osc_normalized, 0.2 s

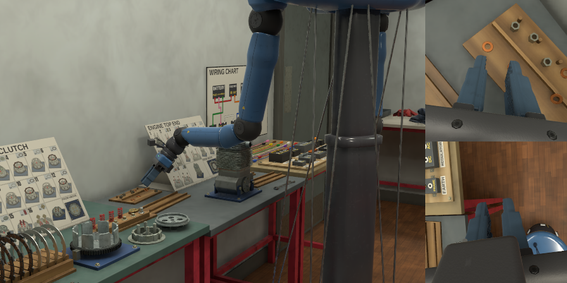R 364 -390 1064, 44 -26 -86, -74 -65 -18, 17. L 445 525 854, 9 65 -75, 99 -15 -1, 25. Base. Camera -1507 1096 1349, 90 -39 -17, -40 -92 0

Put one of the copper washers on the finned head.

[0.000, 0.000, 0.000, 0.000, 0.000, 0.000, 0.63, -0.044, 0.124, -0.076, 0.071, -0.018, 0.042, 0.47, 0.000, 0.000, 0.000]
